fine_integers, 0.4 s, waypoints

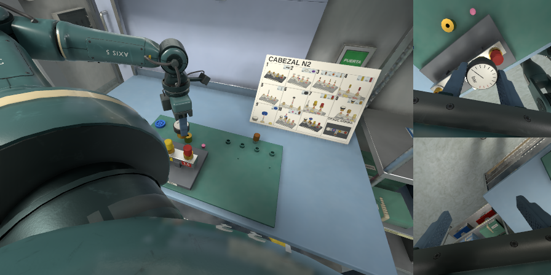R 358 -214 330, 0 0 -100, 0 100 0, 110. L 302 408 195, -1 0 -100, -39 -92 0, 49. Base. Head 47 46. Camera 84 59 558, 47 51 -72, 73 -68 0
35779,-21375,33003,-5,-31413,-13,11000,30222,40839,19469,-30780,6166,150,4873,0,0,0,8233,7989

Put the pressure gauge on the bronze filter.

35762,-21370,33014,-1,-31418,-8,11000,25452,48442,21151,-30503,-6927,81,4282,-26,-6,5,8227,7987
